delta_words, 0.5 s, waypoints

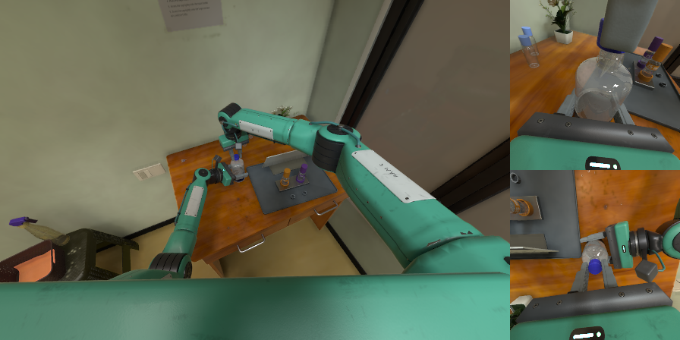R -82 612 556, 1 100 -1, -89 1 -46, 24. L -64 728 567, 78 36 50, 54 0 -84, 59. Base. Head -1 52. Camera 776, 0 79 62, 100 0 0

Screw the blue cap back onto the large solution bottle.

R down 1 near 1 tipaway 0 close 24 L right 1 tipaway 0 close 6 B500500500
